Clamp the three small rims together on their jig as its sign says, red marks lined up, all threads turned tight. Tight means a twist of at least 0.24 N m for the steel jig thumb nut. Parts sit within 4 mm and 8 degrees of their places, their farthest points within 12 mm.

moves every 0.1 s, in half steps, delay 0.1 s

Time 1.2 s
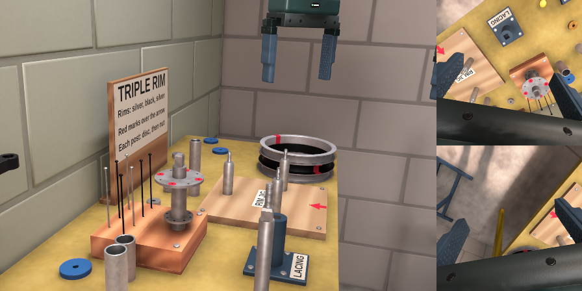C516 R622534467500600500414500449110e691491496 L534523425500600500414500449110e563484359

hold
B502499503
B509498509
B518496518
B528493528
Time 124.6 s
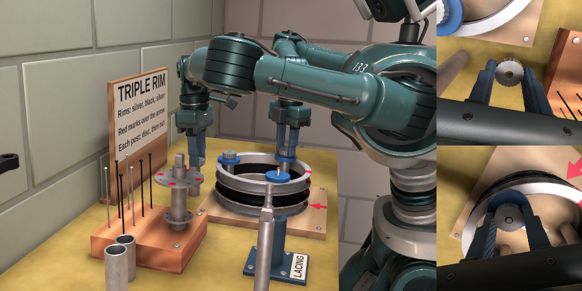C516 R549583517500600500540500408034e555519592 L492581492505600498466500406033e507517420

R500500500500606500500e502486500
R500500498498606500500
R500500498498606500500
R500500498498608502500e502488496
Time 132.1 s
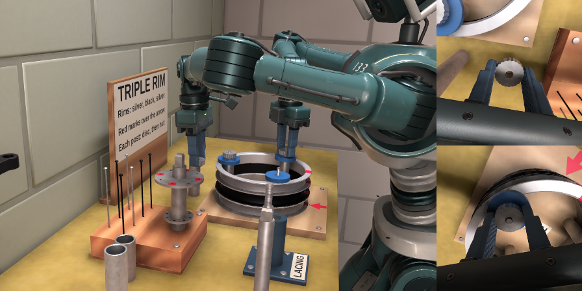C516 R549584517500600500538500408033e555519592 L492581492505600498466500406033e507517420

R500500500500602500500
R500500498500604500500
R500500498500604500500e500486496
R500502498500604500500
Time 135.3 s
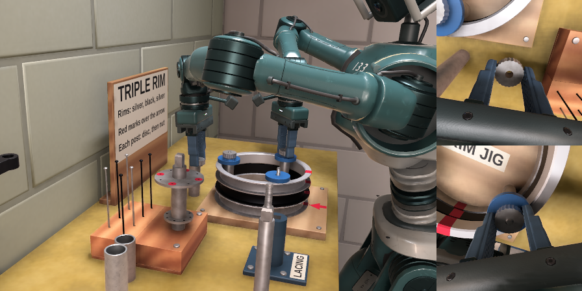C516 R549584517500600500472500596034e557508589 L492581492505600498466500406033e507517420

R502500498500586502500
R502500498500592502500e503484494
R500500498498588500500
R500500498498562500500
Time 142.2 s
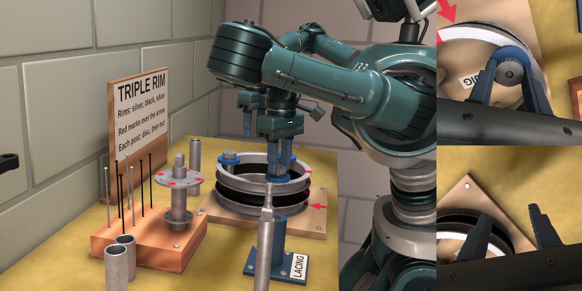C516 R530581549500600500565500576049e577513607 L539582482500600498414499449033e509513415

L498500502504580499500
L500500502504548499500
hold
L500500502502502498500
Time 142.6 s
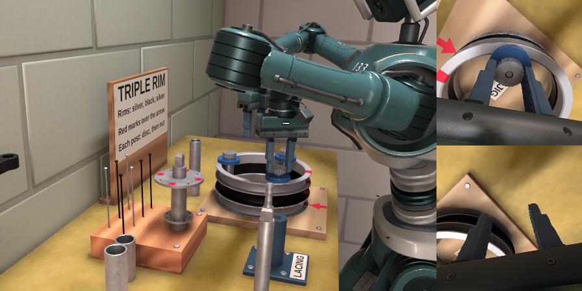C516 R530581549500600500565500576049e577513607 L539582482499600499401499485033e508514414

hold
L500500502502500498515
hold
hold
hold
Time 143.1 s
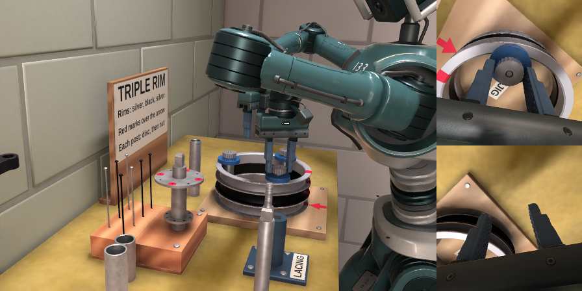C516 R530581549500600500565500576049e577513607 L539582483500600500401500485046e508515414

L500500498500494500500
L500500498498468500500
L500500500498436502500
L500500500500412502500e506484503
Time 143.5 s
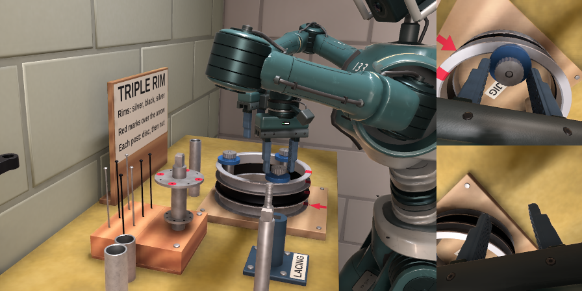C516 R530581549500600500565500576049e577513607 L539582482500600500405500470048e509514414

L500500500500400502500
L500500500498394502500
L500500500498392502500e504484502
L500500502500394502500
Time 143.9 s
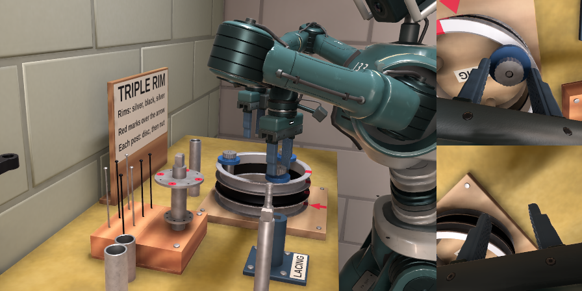C516 R530581549500600500565500576049e577513607 L539582482500600500449500414048e509511414

L500498500500394502500
L500500500498394502500e506482503
L500500500498392502500
L500500500498392502500
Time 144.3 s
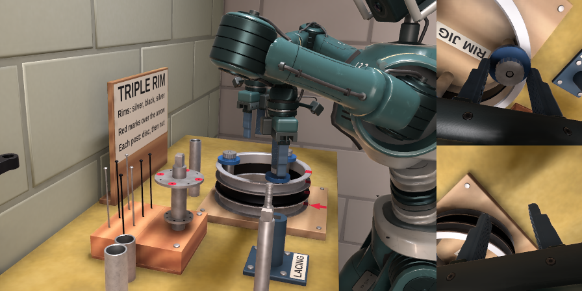C516 R530581549500600500565500576049e577513607 L539582482500600500524500403048e511507415

L500498500498394502500e506480503
L500500500498394502500
L500500502498392504500
L500500500498392504500
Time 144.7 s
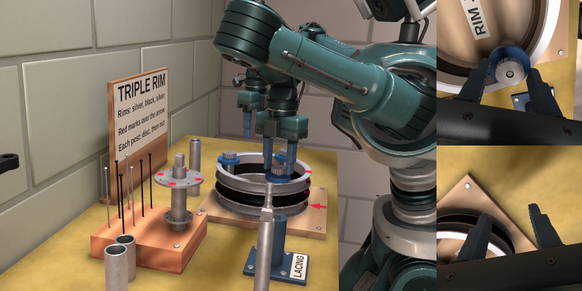C516 R530581549500600500565500576049e577512607 L539582482500600500586500448048e512504416

L500500500500394502500e510480501
L500500500500394502500
L500500500498394502500
L500498502498392502500e511474507
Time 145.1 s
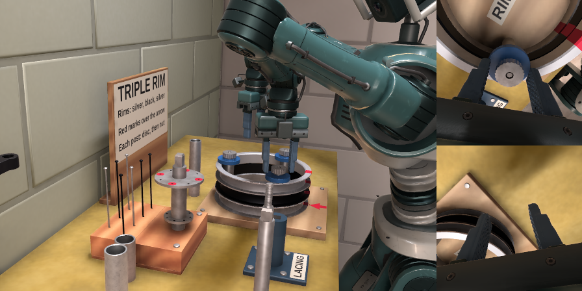C516 R530581549500600500565500576049e577513607 L539582482500600500599500514048e513500416

L500500500498392502500
L500500500500394502500
L502500500500396502500
L500500500498404502500e515472512
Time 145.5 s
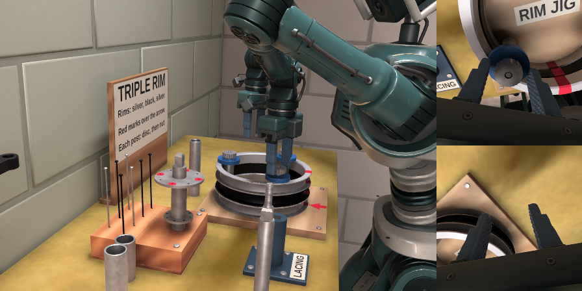C516 R530581549500600500565500576049e577513607 L539582482500600501552499585048e516495417

L500500500498418502500
L500498502500452502500
L500500500500482500500
L500500500
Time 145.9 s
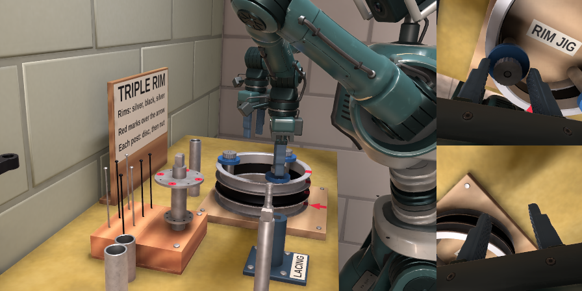C516 R530581549500600500565500576049e577513607 L539582482500600500508500600048e518491419

hold
L500500500500502500460
L500500500500502500460
L500500500500500500460
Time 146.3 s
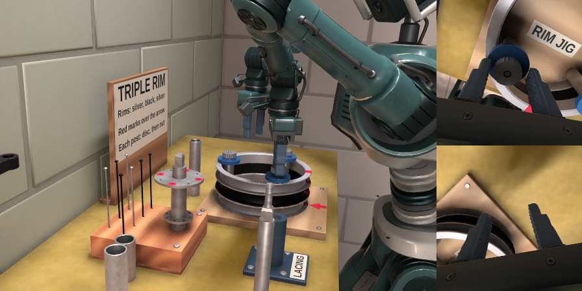C516 R530581549500600500565500576049e577513607 L539582482500600500507500600043e518491419

L500500504502500500465
L500500504500506500500
L500500504502532500500
L500500504502564498500
